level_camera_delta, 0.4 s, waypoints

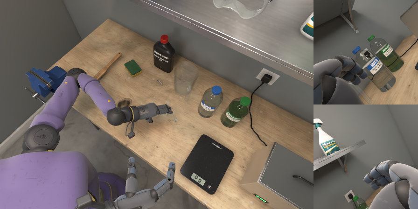R -18 478 74, 24 30 92, 97 -14 -20, 83, tips 17 -11 104, 26 92 107, 7 92 107. L 9 768 331, 50 85 18, -80 53 -29, 83, tips 17 11 104, 26 -92 107, 7 -92 107. Camera 891, -1 89 45, 100 1 0

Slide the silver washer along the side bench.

R500500500500500500500 L514511506495500513480t500486501i500514500m500514500
